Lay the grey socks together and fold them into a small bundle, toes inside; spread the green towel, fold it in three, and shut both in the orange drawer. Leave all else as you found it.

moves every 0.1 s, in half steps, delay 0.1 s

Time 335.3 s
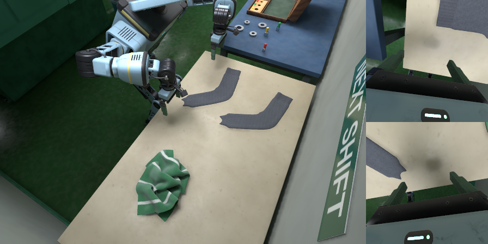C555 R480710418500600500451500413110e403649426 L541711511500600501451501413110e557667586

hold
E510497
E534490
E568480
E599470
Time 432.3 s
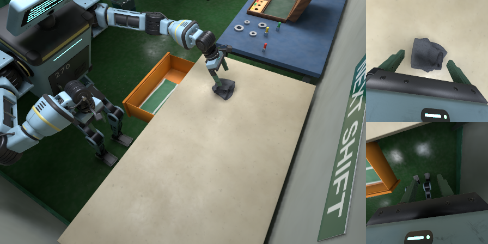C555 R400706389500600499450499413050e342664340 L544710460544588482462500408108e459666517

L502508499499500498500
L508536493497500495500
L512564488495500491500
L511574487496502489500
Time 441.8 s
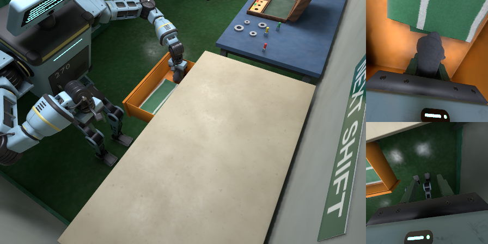C555 R400706389500600499450499413050e342664340 L482765521500600500414500551044e440677577

L500500500500500500540
L500500500500500500535
L500500500
hold
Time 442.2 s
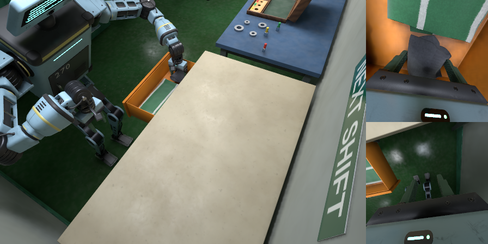C555 R400706389500600499450499413050e342664340 L483765521500600500414500550102e440677577

hold
hold
L500498500
hold
L500498500
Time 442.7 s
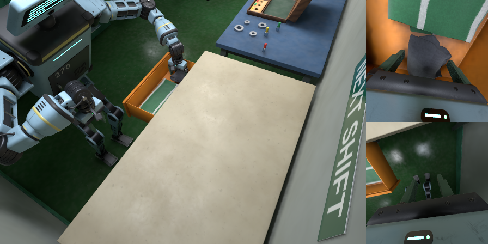C555 R400706389500600499450499413050e342664340 L483765521500600500414500550108e440677577

L500498500
L500492500
L500468500
L500444500
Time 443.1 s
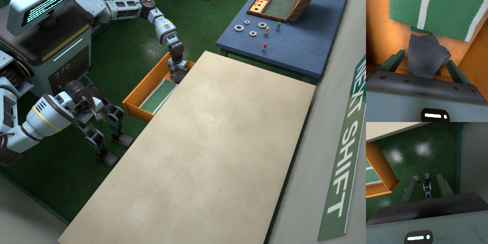C555 R400706389500600499450499413050e342664340 L483763521500600500414500550108e440677577

L498430501
L497424502
L488414507
L477404511
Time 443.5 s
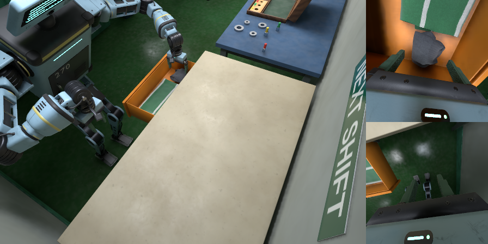C555 R400706389500600499450499413050e342664340 L482748521500600500414500550108e439671581

L470396515
L470402515502500499500
L481440511
L493482504501500502500
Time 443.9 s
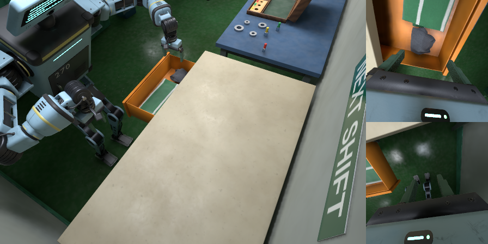C555 R400706389500600499450500413050e342664340 L476727525501600500414501551108e434663588

L500500500
hold
L497502502500500500460
L472506512499500498460
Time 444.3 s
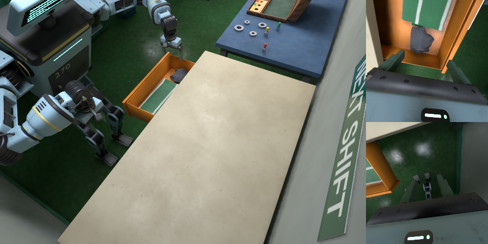C555 R400706389500600499450499413050e342664340 L476726525500600501414500550108e433662589

L447510524499500498460
L432510530499500498460
L431510529496500498460
L433510528496500498460
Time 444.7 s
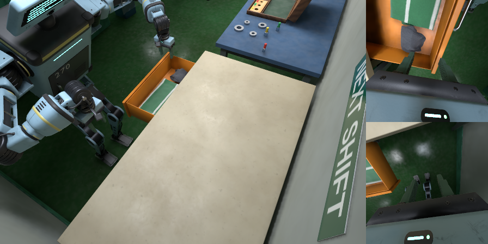C555 R400706389500600499450500413050e342664340 L465728530502600500414502550055e427658594

L434514529498500497460
L435526531497500495467e449470528
L440538528494500490500
L460560519490500483500
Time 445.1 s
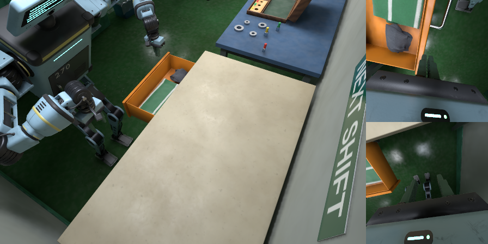C555 R400706389500600499450500413050e342664340 L451733536506600497414507550000e416650601

L478578510487502478500
L497582502486502476500
L512572493486500476500
L531544482488500479500
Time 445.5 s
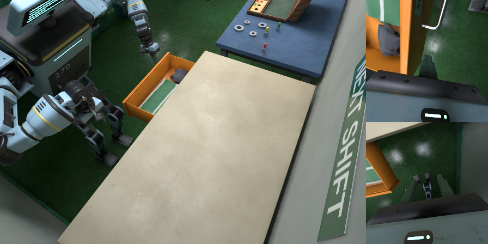C555 R400706389500600499450500413050e342664340 L447749538522597488417525549000e412648603

L547516470491500484500
L566502462490500483500
L577500457487500478500
L587498451485500474500
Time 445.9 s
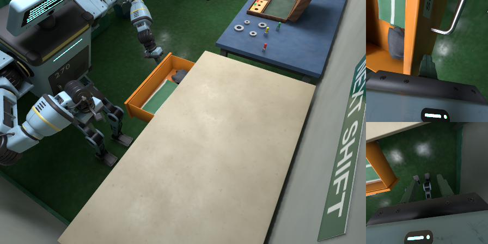C555 R400706389500600499450500413050e342664340 L457753531535592480421540546000e417654601

L587498451485500474500
L586496452485500474500
L584496453487500473500
L584496453488500475500
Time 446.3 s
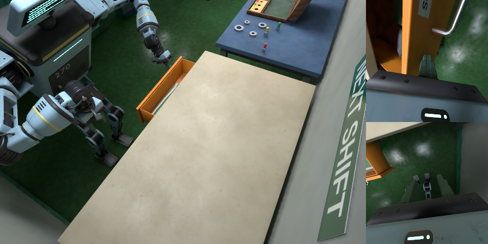C555 R400706389500600499450499413050e342664340 L475753521551581470430559541000e424661596

L584496453486500476500e535532465
L584496453486500476500
L579496454487500478500
L564498463491500484500
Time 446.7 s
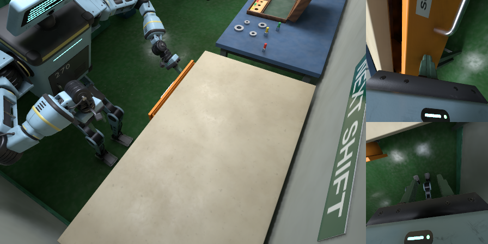C555 R400706389500600499450499413050e342664340 L493753511564567463442574534000e432669589

L547498473495500491500
L531498482
L522498487
L514498492
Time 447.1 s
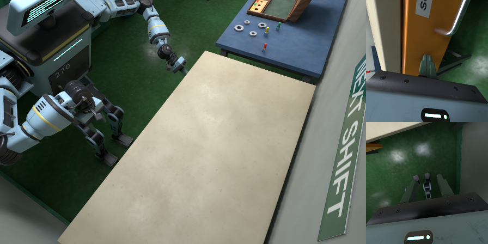C555 R400706389500600499450499413050e342664340 L502753505567563461446578532000e436674584

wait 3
L503498498
L507500496
hold
hold
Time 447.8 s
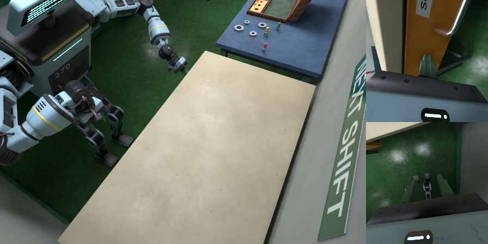C555 R400706389500600499450499413050e342664340 L503753505567563461446578532000e436674583

hold
L474490515502500499540
L440480535503500501540
L414472551508500514540
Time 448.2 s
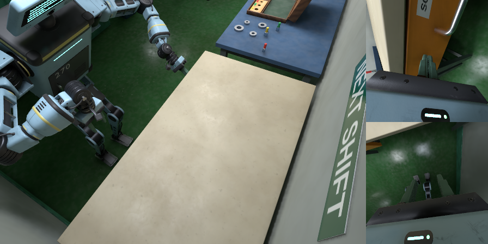C555 R400706389500600499450499413050e342664340 L500751507567563461446578532008e436673584

L412460552513500522540
L414452551518500531540
L415452549518500536500
L439468531513500527500
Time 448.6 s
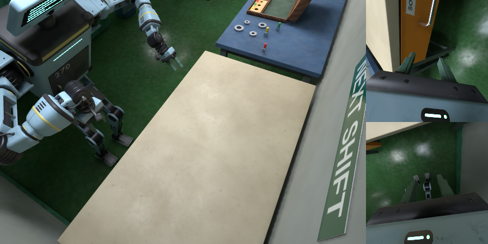C555 R400706389500600499450500413050e342664340 L482742518556577469434564539065e426661595

L472488512
hold
hold
hold
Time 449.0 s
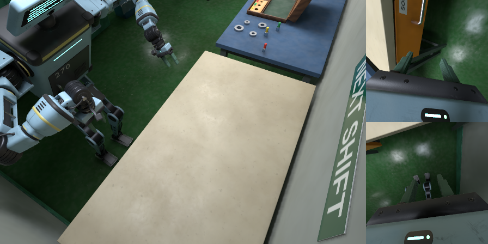C555 R400706389500600499450499413050e342664340 L476739520549583472429556542069e421657598

hold
hold
hold
hold
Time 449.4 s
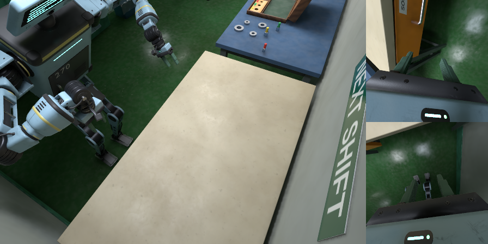C555 R400706389500600499450499413050e342664340 L476739520549583472429556542069e421657598

hold
hold
hold
hold
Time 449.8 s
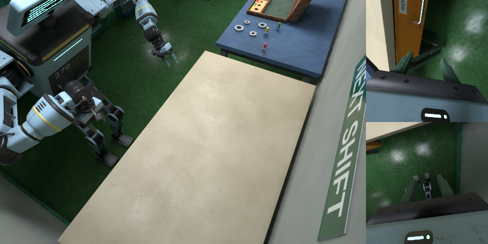C555 R400706389500600499450499413050e342664340 L476739520549583472429556542069e421657598

done
